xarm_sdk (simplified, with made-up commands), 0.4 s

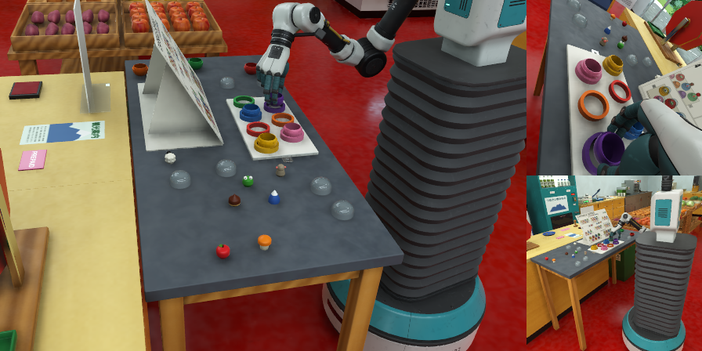R 459 -221 871, 0 0 -100, 75 67 0, 41, tips 15 17 124, 23 73 125, 6 74 125, -10 42 56, -22 41 51. Base. Camera 1105 940 1463, -40 -74 -55, -90 44 5
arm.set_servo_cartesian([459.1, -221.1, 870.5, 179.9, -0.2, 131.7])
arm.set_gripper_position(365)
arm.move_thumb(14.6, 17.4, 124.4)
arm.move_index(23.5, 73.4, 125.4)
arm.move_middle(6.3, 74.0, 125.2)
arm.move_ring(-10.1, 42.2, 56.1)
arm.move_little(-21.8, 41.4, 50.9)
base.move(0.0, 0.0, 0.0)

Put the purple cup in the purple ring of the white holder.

arm.set_servo_cartesian([459.7, -220.8, 857.9, 179.9, 0.0, 131.7])
arm.set_gripper_position(234)
arm.move_thumb(14.6, 24.9, 123.4)
arm.move_index(23.5, 69.9, 124.9)
arm.move_middle(6.3, 70.5, 124.2)
arm.move_ring(-10.2, 42.4, 55.8)
arm.move_little(-21.4, 41.4, 50.9)
base.move(-0.1, -0.2, 0.0)
